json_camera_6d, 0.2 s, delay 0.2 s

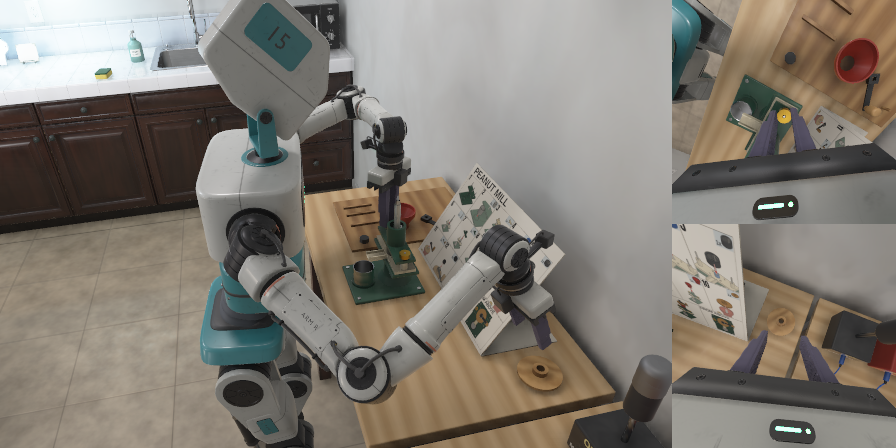R 377 204 1009, 41 64 65, 42 50 -76, 60. L 140 -12 1404, 3 83 55, 65 -44 63, 25. Base. Camera 924, -3 -83 -56
{"right": {"position": [0.377, 0.204, 1.009], "rotation": [0.809, -0.584, 0.066, 0.421, 0.498, -0.758], "gripper": 0.060}, "left": {"position": [0.140, -0.012, 1.404], "rotation": [-0.763, -0.342, 0.549, 0.646, -0.436, 0.626], "gripper": 0.025}, "base": [0.000, 0.000, 0.000]}

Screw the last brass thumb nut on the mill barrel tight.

{"right": {"position": [0.377, 0.205, 1.010], "rotation": [0.809, -0.584, 0.067, 0.422, 0.498, -0.758], "gripper": 0.060}, "left": {"position": [0.142, -0.012, 1.405], "rotation": [-0.497, -0.464, 0.734, 0.867, -0.300, 0.397], "gripper": 0.039}, "base": [0.000, 0.000, 0.000]}
